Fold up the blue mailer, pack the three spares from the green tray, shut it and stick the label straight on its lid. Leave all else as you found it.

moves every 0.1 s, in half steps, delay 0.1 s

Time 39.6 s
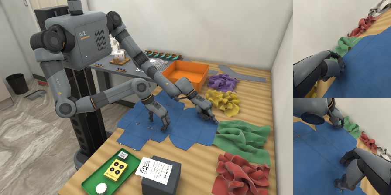C534 R510653424489599505589512457052t517512623i527580624m506582624r484581621e405619418 L571660430523595480430531564000t535423595i529391622m506460565r487462559e489610526

L520504491i500501500
Ri500505500 L520504491i500499500
L519504492i500498499
Ri500505501 L518504490
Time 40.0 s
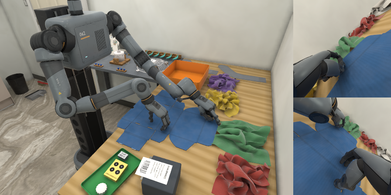C534 R510653424489599505589512457052t517512623i527580624m506581624r484581621e405619418 L575660429523595480429530564000t535423595i529391621m506460565r487462559e491608522

L517502489
Ri501506501 L518500490i500499500
L518500490i500499500
L518502490
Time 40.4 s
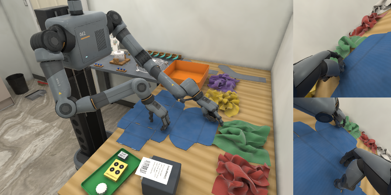C534 R510653424489599505589512457052t517512623i527580625m506581625r484581621e405619418 L578661427522595480429530564000t535423595i529390621m506460565r487462559e493605518

L516504491
Ri501507500m500499500 L512504493
L507504496
hold
